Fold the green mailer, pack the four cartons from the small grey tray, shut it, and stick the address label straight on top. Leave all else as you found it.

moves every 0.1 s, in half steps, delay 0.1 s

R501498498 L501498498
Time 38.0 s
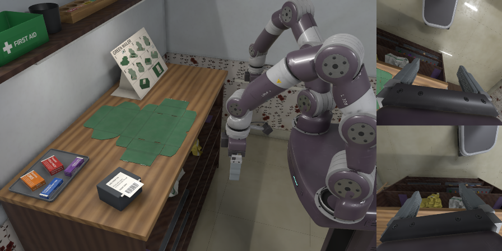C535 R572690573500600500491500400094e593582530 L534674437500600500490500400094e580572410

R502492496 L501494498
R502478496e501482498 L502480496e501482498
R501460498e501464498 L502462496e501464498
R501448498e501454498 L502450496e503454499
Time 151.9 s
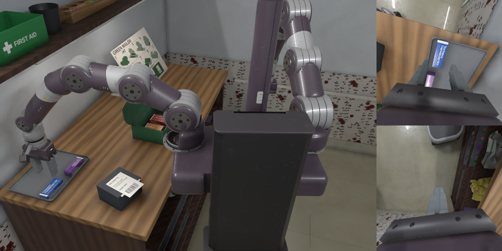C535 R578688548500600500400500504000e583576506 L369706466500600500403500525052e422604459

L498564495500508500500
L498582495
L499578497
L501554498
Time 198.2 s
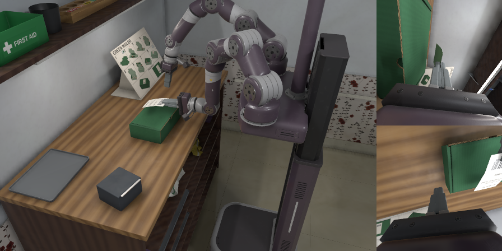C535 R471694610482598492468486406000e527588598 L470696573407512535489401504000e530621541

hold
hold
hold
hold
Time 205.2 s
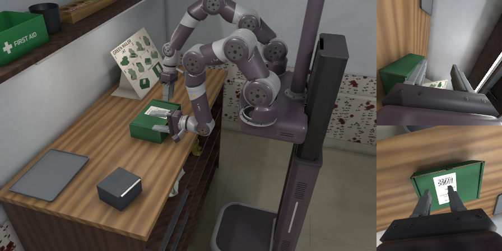C535 R476692580489599487466484407041e527583582 L460691527407512535489401504060e508615510

R560460609515500492500
R561462607515500492500
R560462600514500494500
R540474565
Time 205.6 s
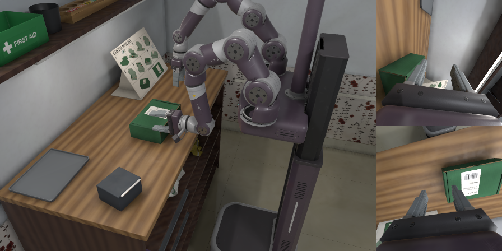C535 R488684602493600497466495406060e536575591 L460691528407512535489401504060e508616510

R518490526506500497500
hold
hold
hold
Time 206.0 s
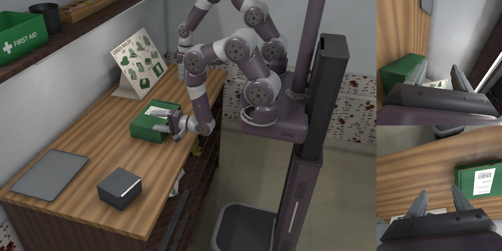C535 R493681611495600502466500406060e540572593 L461691528407512535489401504060e508615510

hold
hold
hold
hold
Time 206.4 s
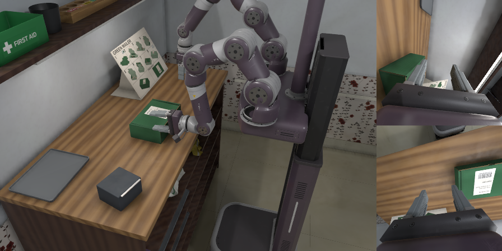C535 R493681611495600502466500406060e540572593 L461691528407512535489401504060e508615510

hold
hold
hold
hold
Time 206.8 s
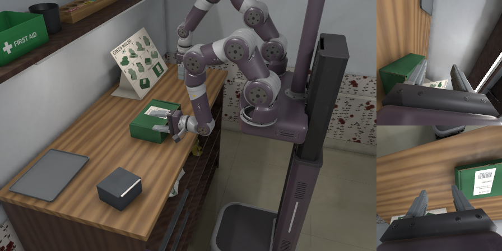C535 R493681611495600502466501406060e540572593 L460691528407512535488401504060e508615510

hold
hold
hold
hold
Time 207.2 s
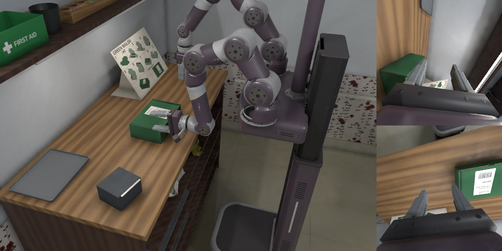C535 R493681611495600502466501406060e540572593 L460691528407512535489401504060e508615510

done
